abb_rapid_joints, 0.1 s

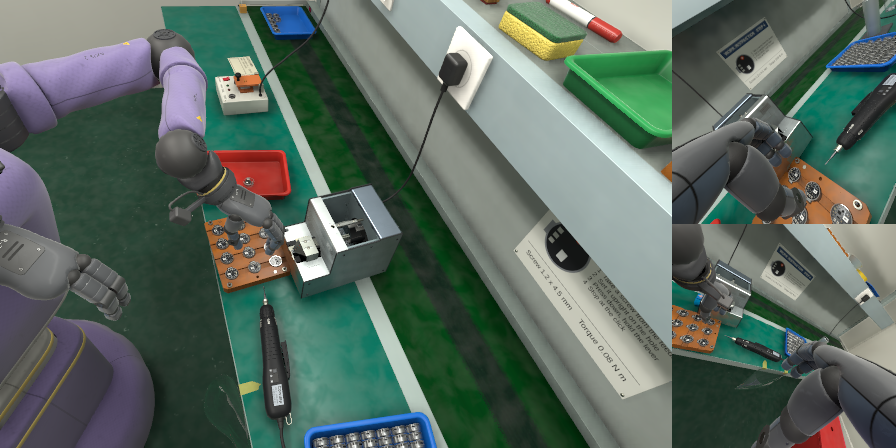R joints 136 4 -83 115 -93 99 -69, 411 49 220, 0 0 -100, 100 0 0, 83, tips 17 -11 104, 26 92 107, 7 92 107. L joints 106 63 -87 129 54 -81 83, 552 264 93, 6 -8 -100, -97 -23 -4, 40, tips 17 -13 105, 26 -68 106, 7 -68 106. Torso joints 160. Camera 698 -120 676, -2 63 -77, 97 21 15
T_ROB_R: MoveAbsJ [136.4,3.6,-83.2,115.2,-93.3,98.6,-69.0], vmax, fine, tool0;
T_ROB_R: g_MoveTo 82.6;
T_ROB_R: Set_thumb [16.7,-10.8,104.2];
T_ROB_R: Set_index [26.3,91.7,106.6];
T_ROB_R: Set_middle [7.2,91.7,106.6];
T_ROB_L: MoveAbsJ [106.2,63.1,-86.9,128.5,54.0,-81.0,82.8], vmax, fine, tool0;
T_ROB_L: g_MoveTo 39.8;
T_ROB_L: Set_thumb [16.9,-12.9,105.4];
T_ROB_L: Set_index [26.3,-68.3,106.4];
T_ROB_L: Set_middle [7.2,-68.3,106.4];
Set_torso [160.4];

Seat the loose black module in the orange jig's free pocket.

T_ROB_L: MoveAbsJ [108.7,62.7,-84.5,127.9,57.9,-83.3,81.0], vmax, fine, tool0;
T_ROB_L: g_MoveTo 40.1;
T_ROB_L: Set_thumb [17.0,-12.7,105.4];
T_ROB_L: Set_index [26.3,-68.4,106.3];
T_ROB_L: Set_middle [7.2,-68.4,106.3];
